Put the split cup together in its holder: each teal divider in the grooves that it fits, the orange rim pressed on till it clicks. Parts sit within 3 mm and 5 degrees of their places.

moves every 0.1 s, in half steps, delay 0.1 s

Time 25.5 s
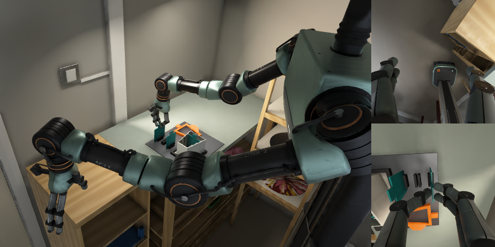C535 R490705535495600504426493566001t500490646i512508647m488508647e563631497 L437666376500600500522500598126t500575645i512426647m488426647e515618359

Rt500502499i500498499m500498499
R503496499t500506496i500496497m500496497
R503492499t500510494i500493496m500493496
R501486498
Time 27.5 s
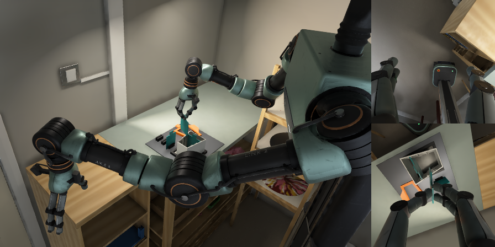C535 R521679516494600497418493444000t500491644i512507646m488507646e602639507 L437666376500600500522500598126t500575645i512426647m488426647e515618359

R532506480500448500500
R529514481500474500500
R524516485
R515508491
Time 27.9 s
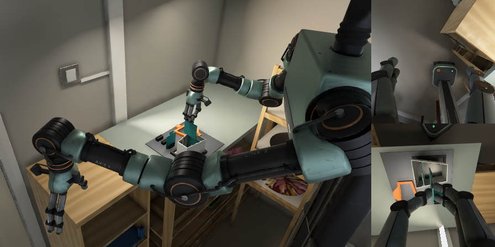C535 R526681512495600496434493425000t500491644i512507646m488507646e607638508 L437666376500600500522500598126t500575645i512426647m488426647e514617359

R505500496498500499500
hold
hold
R502500497498502503500
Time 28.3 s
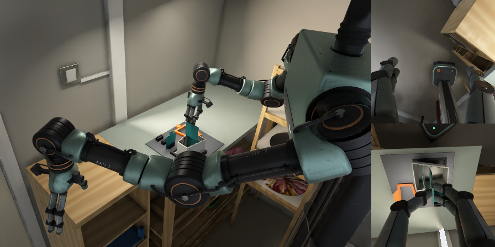C535 R527682512496600495434493425000t500491644i512507646m488507646e608639508 L437666376500600500522500598126t500575645i512426647m488426647e514617359

R503504495495502504500
R505512496496502502500
R504522498
R504534498
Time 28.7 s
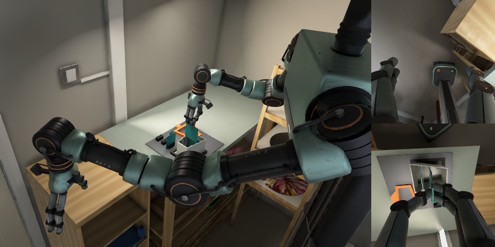C535 R528685511494600493433490426000t500491644i512507646m488507646e610639508 L437666376500600500522500598126t500575645i512426647m488426647e515618359

R501544498
R501552498
R501556498
R504554498
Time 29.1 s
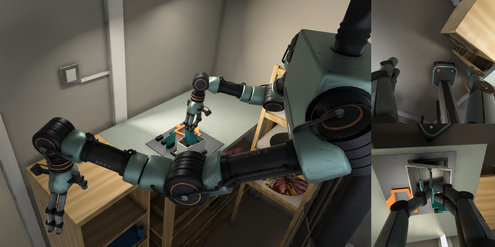C535 R527696511494600492433490427000t500491644i512507646m488507646e610642502 L437666376500600500522500598126t500575645i512426647m488426647e514618359

R504544498
R504532498
R503520499
R503508499
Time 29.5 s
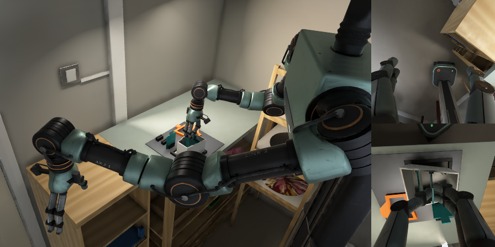C535 R528703511494600492433490426000t500491644i512507646m488507646e610644499 L437666376500600500522500598126t500575645i512426647m488426647e515618359

hold
R503498499
hold
Rt500506498i500494498m500494498
R501498498t500502499i500498499m500498499
Rt500499500i500501500m500501500
R501498498t500498500i500502500m500502500
R501496498t500498500i500503500m500503500
R499492497
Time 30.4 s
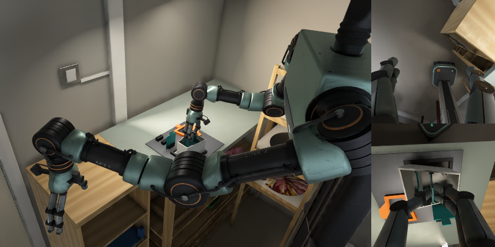C535 R528704511494600493433490426002t500489645i512509646m488509646e609644499 L437666376500600500522500598126t500575645i512426647m488426647e514618359

R499482497i500502500m500502500
R494464501499504502500t500499500i500502500m500502500
R487450506500512500500t500499500i500502500m500502500
R480462509500536500500t500498500
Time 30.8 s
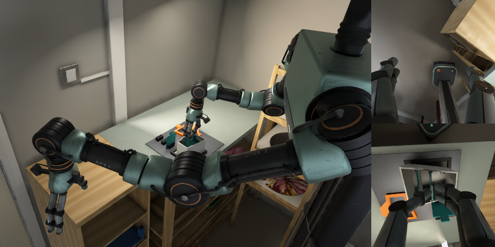C535 R526699511493599492432490428006t500488645i512511646m488511646e608643501 L437666376500600500522500598126t500575645i512426647m488426647e514618359

R475482510501564498500
R471496512499578497500
R464498515499582497500
R463498517499580497500
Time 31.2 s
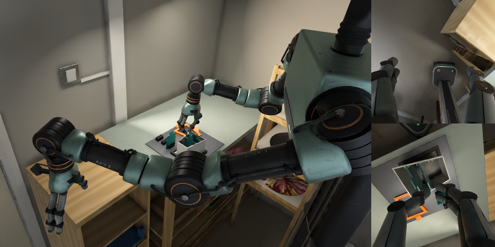C535 R520696514492600496406491466009t500486645i512512646m488512646e602644500 L437666376500600500522500598126t500575645i512426647m488426647e515617359

R460498517501580498500
R460500517501580498500
R460500517501582498500
R464500515501580498500
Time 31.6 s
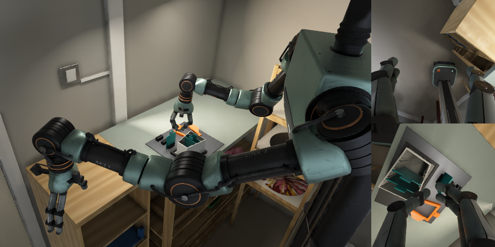C535 R512696519493600500403493523009t500486645i512512646m488512646e592644497 L437666376500600500522500598126t500575645i512426647m488426647e515618359

R470500514501574498500
R476510511501554498500
R483518508500532500500
R493514503
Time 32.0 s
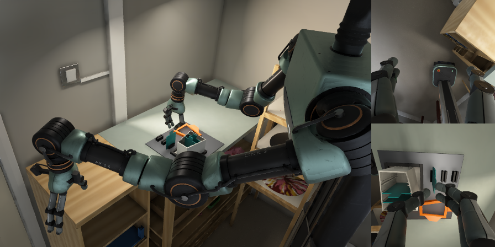C535 R505698522495600504423494564009t500486645i512512646m488512646e584643495 L437666376500600500522500598126t500575645i512426647m488426647e515618359

R500504500502504501500
hold
hold
R501512498t500497500i500503500m500503500
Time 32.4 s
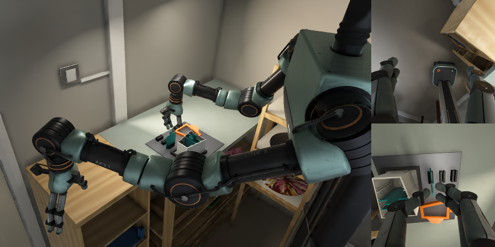C535 R505700522495600504426494567009t500486645i512512646m488512646e584643494 L437666376500600500522500598126t500575645i512426647m488426647e515618359

R501524498
R501524498
R501518498
hold
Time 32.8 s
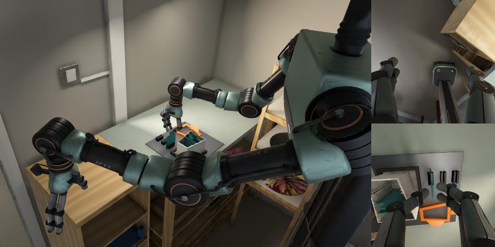C535 R505704522495600504426494567014t500483645i512515646m488515646e583643493 L437666376500600500522500598126t500575645i512426647m488426647e515618359

hold
R504498498
hold
hold
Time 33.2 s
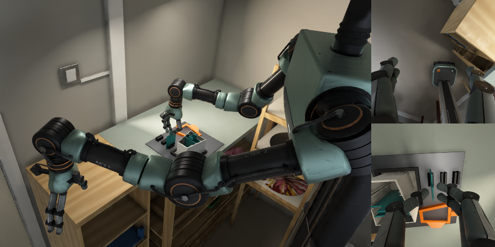C535 R505705522495600504426494567015t500483645i512515646m488515646e583643493 L437666376500600500522500598126t500575645i512426647m488426647e515618359

hold
Rt500504500i500496500m500496500
hold
Rt500504500i500496500m500496500
Rt500504500i500495500m500495500
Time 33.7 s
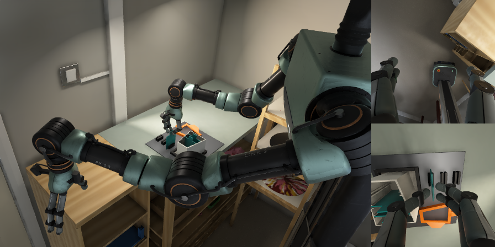C535 R505705522495600504426494567009t500486645i512512646m488512646e583643493 L437666376500600500522500598126t500575645i512426647m488426647e515618359

Rt500504500i500495500m500495500
Rt500504500i500495500m500495500
Rt500504500i500495500m500495500
Rt500502499i500499499m500499499
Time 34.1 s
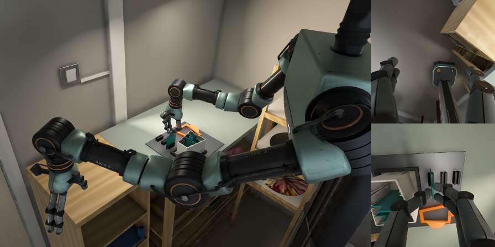C535 R505705522495600504426494567000t500490646i512507647m488507647e583643493 L437666376500600500522500598126t500575645i512426647m488426647e515618359

Rt500506497i500496498m500496498
Rt500509495i500493496m500493496
Rt500509495
R501496498t500509496i500492497m500492497
R501492498
